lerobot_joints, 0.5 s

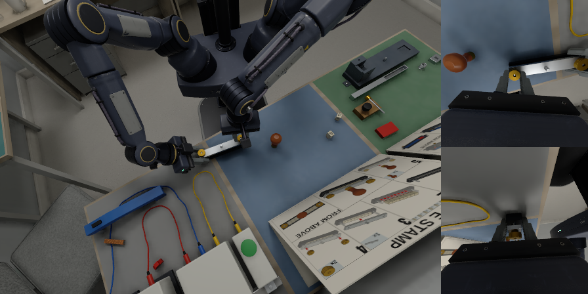R joints 14 38 0 97 21 57 54, 454 -177 20, -10 64 -76, -99 -16 0, 32. L joints -12 51 33 93 -47 65 -120, 432 -38 54, 0 0 -100, -11 -99 0, 23. Torso joints 438. Camera 734 -87 705, -40 -3 -92, 18 98 -12
{"right_j1.pos": 14.3, "right_j2.pos": 38.3, "right_j3.pos": -0.5, "right_j4.pos": 97.2, "right_j5.pos": 21.1, "right_j6.pos": 57.3, "right_j7.pos": 53.8, "right_grip.pos": 29, "left_j1.pos": -12.1, "left_j2.pos": 50.9, "left_j3.pos": 33.5, "left_j4.pos": 92.8, "left_j5.pos": -46.5, "left_j6.pos": 65.2, "left_j7.pos": -119.6, "left_grip.pos": 21, "t1.pos": 438.0}

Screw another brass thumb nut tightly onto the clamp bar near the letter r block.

{"right_j1.pos": 14.3, "right_j2.pos": 38.5, "right_j3.pos": -0.5, "right_j4.pos": 96.8, "right_j5.pos": 20.9, "right_j6.pos": 57.8, "right_j7.pos": 53.6, "right_grip.pos": 42, "left_j1.pos": -12.1, "left_j2.pos": 51.0, "left_j3.pos": 33.6, "left_j4.pos": 92.7, "left_j5.pos": -46.5, "left_j6.pos": 65.4, "left_j7.pos": -120.0, "left_grip.pos": 44, "t1.pos": 438.1}
